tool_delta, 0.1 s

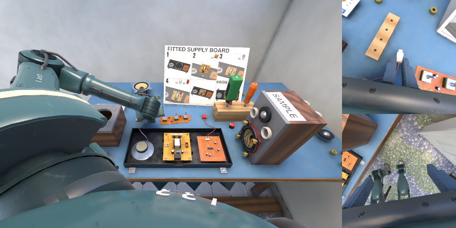R 389 215 104, 0 100 0, 77 0 -64, 110. L -102 487 482, -15 79 60, 97 0 24, 12. Base. Head 40 45. Camera 523, 0 70 71, 100 0 0

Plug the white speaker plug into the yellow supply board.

R500500500 L502504483492488512488 B500500500
